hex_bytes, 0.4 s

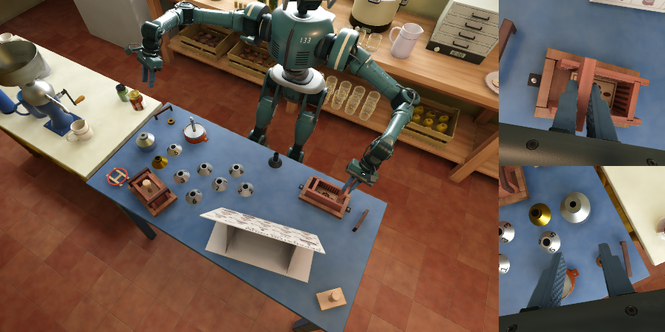R -430 833 950, -28 91 -29, -70 1 72, 37. L 392 1004 525, -38 88 -29, -85 -21 49, 11. Base. Camera 1152, 0 85 53, 100 0 0

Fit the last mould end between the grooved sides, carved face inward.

800800800800800800A9E7B47D387B7F58087FBEF0800800800
